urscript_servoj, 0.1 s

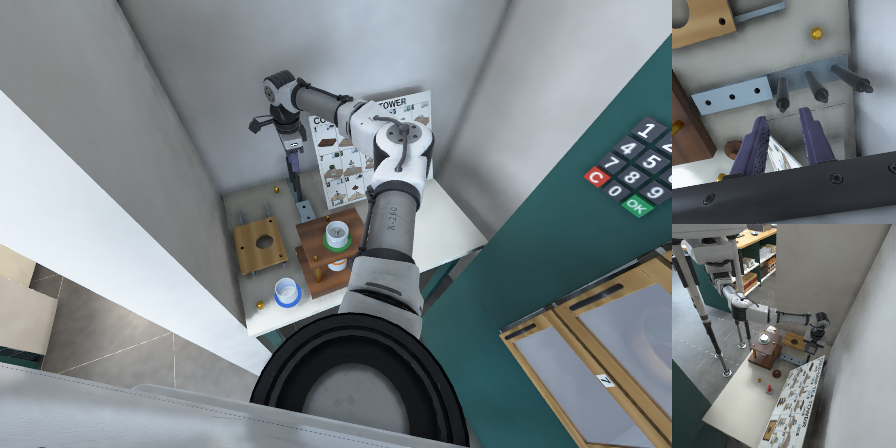R joints 12 94 -97 68 96 -85 -64, 830 237 911, 0 0 -100, 87 50 0, 32. Torso joints 663. Base. Head 9 54. Camera 242 12 1445, 58 10 -81, 16 -99 0
servoj([0.2054, 1.6350, -1.6932, 1.1869, 1.6754, -1.4831, -1.1196])
rq_move(181)
set_torso([0.663])
set_base([0.000, 0.000, 0.0000])
set_head([0.1629, 0.9415])

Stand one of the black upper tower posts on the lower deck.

servoj([0.2078, 1.6274, -1.6960, 1.1892, 1.6683, -1.4761, -1.1187])
